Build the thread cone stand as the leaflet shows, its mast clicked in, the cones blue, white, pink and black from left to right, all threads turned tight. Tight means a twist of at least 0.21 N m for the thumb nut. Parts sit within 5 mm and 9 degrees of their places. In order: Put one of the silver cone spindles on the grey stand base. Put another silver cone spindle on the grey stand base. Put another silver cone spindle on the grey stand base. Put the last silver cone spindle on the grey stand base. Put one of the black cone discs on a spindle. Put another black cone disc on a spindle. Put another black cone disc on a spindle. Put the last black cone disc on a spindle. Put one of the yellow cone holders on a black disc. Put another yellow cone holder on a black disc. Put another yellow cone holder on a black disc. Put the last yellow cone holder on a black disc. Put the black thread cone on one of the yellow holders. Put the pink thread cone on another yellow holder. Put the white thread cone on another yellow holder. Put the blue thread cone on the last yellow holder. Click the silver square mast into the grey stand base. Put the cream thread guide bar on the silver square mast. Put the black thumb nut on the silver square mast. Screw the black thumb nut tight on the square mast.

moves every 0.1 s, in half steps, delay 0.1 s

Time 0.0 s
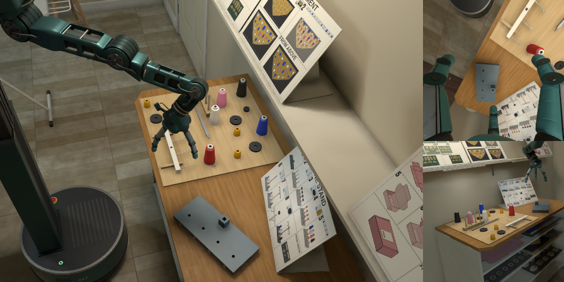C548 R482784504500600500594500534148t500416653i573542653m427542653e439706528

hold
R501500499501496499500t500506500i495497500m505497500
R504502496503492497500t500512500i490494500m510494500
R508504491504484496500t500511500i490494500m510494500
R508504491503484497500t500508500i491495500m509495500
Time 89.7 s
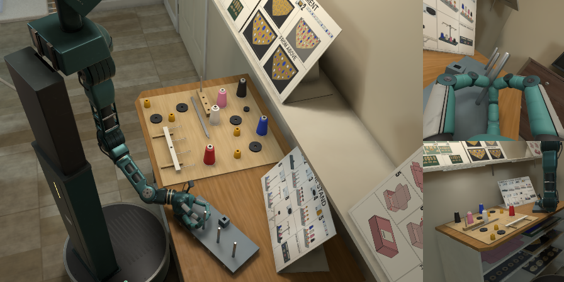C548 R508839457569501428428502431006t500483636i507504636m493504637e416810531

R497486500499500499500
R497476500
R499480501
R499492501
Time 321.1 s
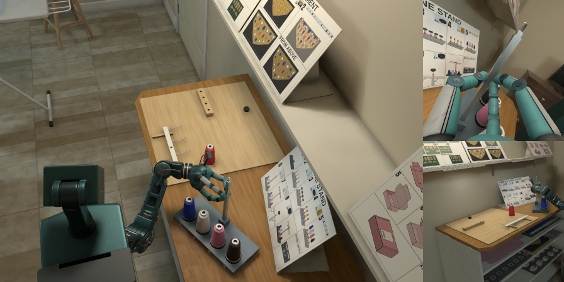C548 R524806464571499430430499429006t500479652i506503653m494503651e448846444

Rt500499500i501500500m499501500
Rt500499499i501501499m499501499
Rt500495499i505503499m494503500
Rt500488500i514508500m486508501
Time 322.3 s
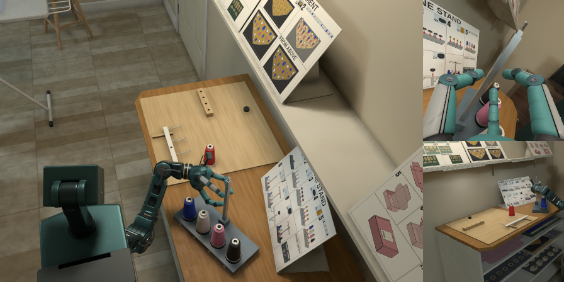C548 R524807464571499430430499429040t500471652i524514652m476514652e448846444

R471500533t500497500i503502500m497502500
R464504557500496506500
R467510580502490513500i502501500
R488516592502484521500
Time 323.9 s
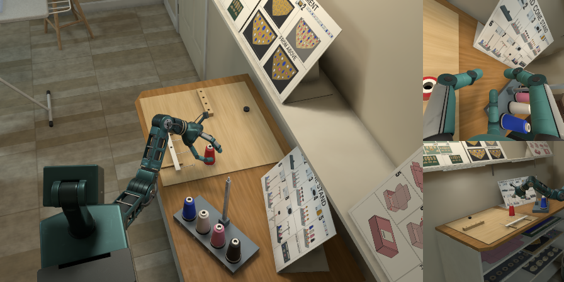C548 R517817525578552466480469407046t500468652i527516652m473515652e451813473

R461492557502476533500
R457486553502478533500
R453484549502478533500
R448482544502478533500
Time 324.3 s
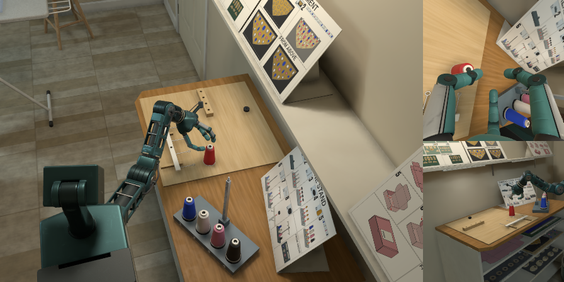C548 R508816537569569478503467406046t500468652i527516652m473515652e452800478

R448484539500476531500
R451496527499478533500
R459514516498478534500
R469536503498478534500
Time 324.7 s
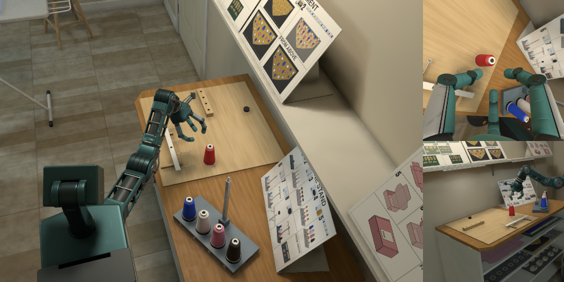C548 R496814546552585488528470409046t500468652i527516652m473515652e454788480

R474552495498478534500
R476556488499478533500
R474552486499478533500
R473548485499478533500
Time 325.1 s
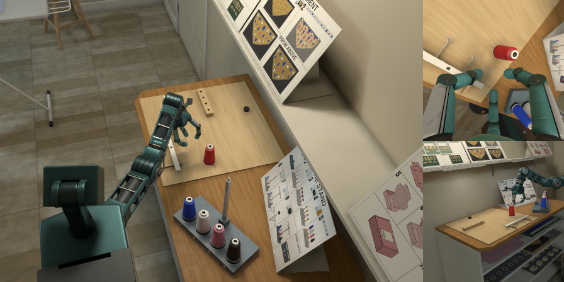C548 R490823546534594493546477414046t500468652i527516652m473515652e457792478

R473542485502478533500
R474538483503478531500
R474532483505480530500
R479524488503484525500
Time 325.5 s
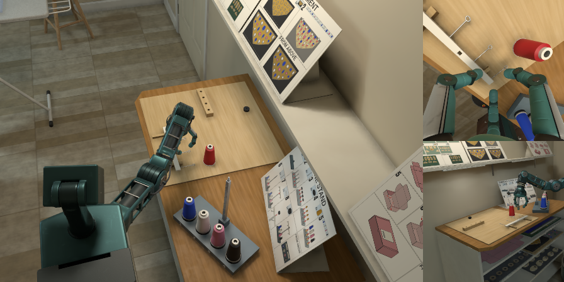C548 R484833542513599498563490423046t500468652i527516652m473515652e462798474

R484516490503488517500
R491508494500494508500
hold
hold
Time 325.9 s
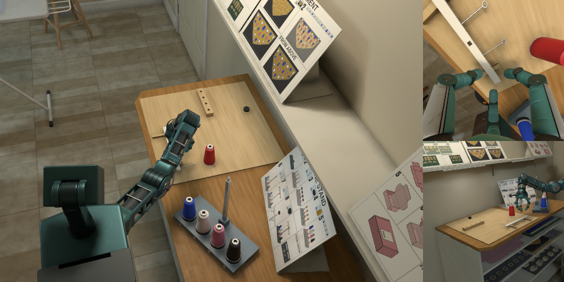C548 R480836540500600500570500429046t500468652i527516652m473515652e465801472

hold
B504500501
B517500504
B532500508
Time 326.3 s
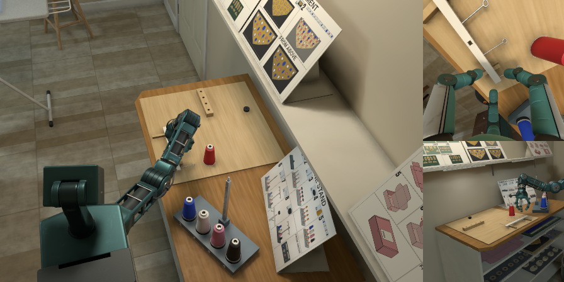C548 R480836541500600500570500429046t500468652i527516652m473515652e464801473

B541500510
B539500510
R500502500500500500500 B527500507
hold
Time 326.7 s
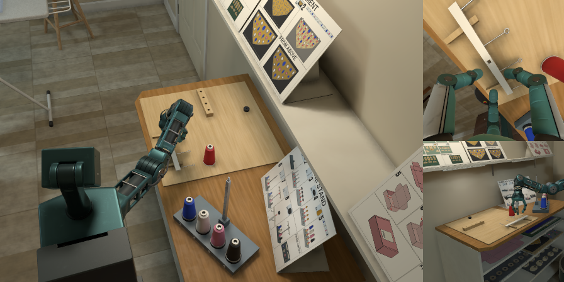C548 R471837557500600500572499431046t500468652i527516652m473515652e458801487

hold
R503492491
hold
hold
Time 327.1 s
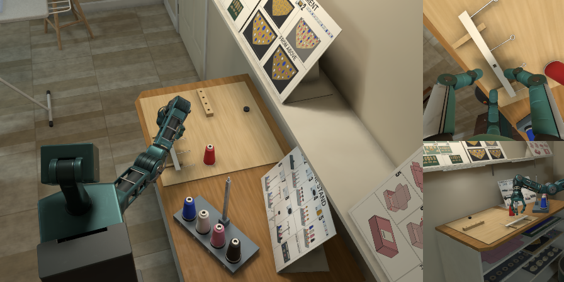C548 R470836558500600501572500431046t500468652i527516652m473515652e457801490

hold
hold
hold
hold
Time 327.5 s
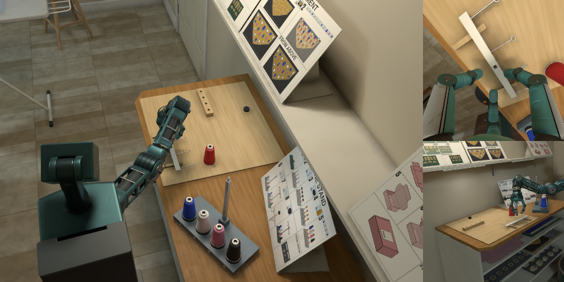C548 R470836558500600500572500431046t500468652i527516652m473515652e457801490

hold
R499512501
R499524501
R497532503
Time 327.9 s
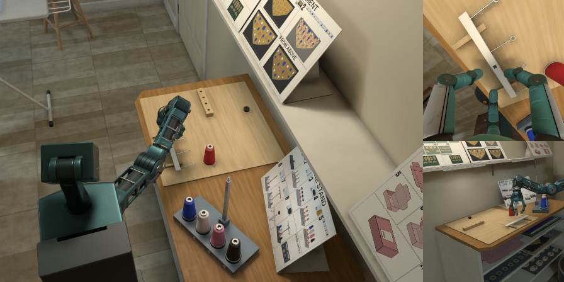C548 R470837559500600500572500431046t500468652i527516652m473515652e457802490

R499530504500498500500
R497518503
R499506501
hold
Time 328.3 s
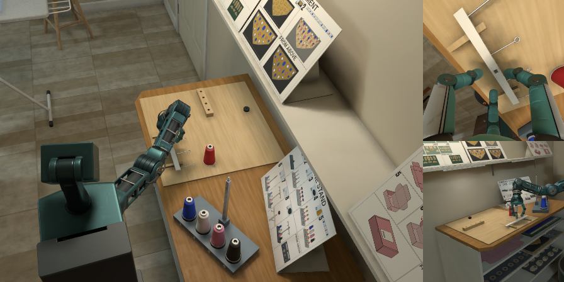C548 R470843559500600500573500432046t500468652i527516652m473515652e456803489

hold
R501518499
R501538499
R501548499
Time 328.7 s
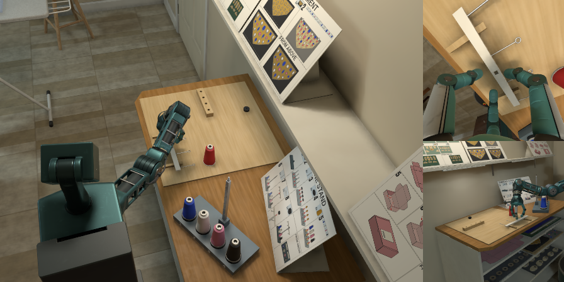C548 R470845559500600500573500432046t500468652i527516652m473515652e456804489

R500542500
R500524500
hold
hold
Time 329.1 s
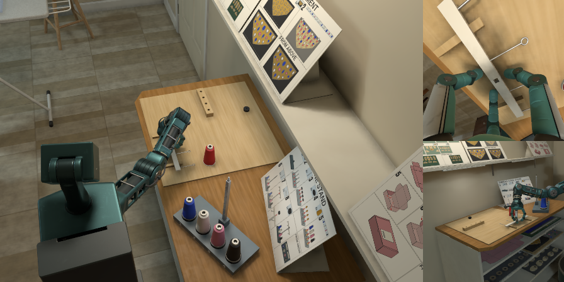C548 R470852559500600500573500432046t500468652i527516652m473515652e456807488

Rt500502500i498499500m502499500
Rt500508500i493496500m507496500
Rt500511500i490494500m510494500
Rt500511500i490494500m510494500
Rt500502499i496498498m503498499
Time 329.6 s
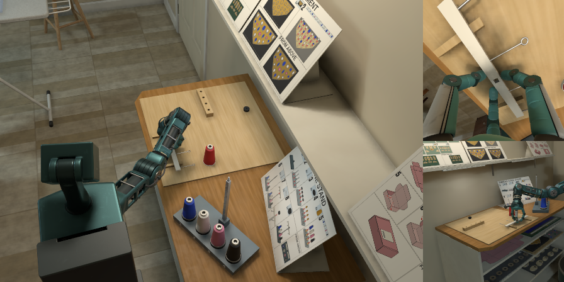C548 R470852559500600500573500432029t500477652i520512653m480511652e456807488

Rt500504497i492495495m506497496
R500502500t500507496i487493493m510494494
hold
R500498500
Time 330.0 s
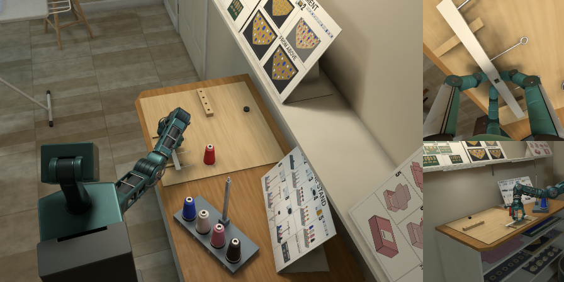C548 R470852559500600500573500432024t500480651i519511652m484509651e455807488

R500488500
R500474500
R500460500
R500454500
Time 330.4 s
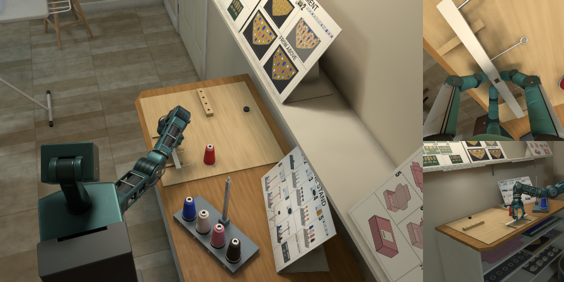C548 R470849559500600500573500432023t500481651i520511652m484509650e456807488

R500458500
R499468499
R499482499
R500492500
